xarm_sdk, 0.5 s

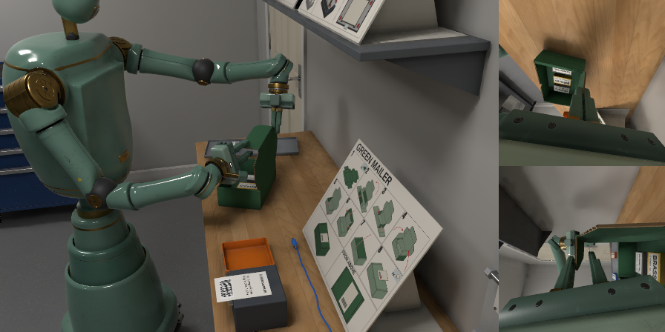R 571 -45 187, 41 91 8, 21 -1 -98, 26. L 625 166 163, -2 -42 -91, 100 -6 0, 2. Base. Camera 859 -1253 735, -20 88 -44, 98 20 -5
right.set_servo_cartesian([571.5, -44.7, 187.1, -85.3, -11.2, -25.1])
right.set_gripper_position(199)
left.set_servo_cartesian([625.2, 165.7, 163.0, 179.9, 24.7, 86.6])
left.set_gripper_position(15)
base.move(0.0, 0.0, 0.0)

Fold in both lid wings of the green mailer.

right.set_servo_cartesian([555.0, -97.9, 191.7, -101.0, 6.5, -32.1])
right.set_gripper_position(230)
left.set_servo_cartesian([625.1, 166.0, 163.0, 180.1, 24.8, 86.7])
left.set_gripper_position(0)
base.move(-0.1, 0.1, 0.0)
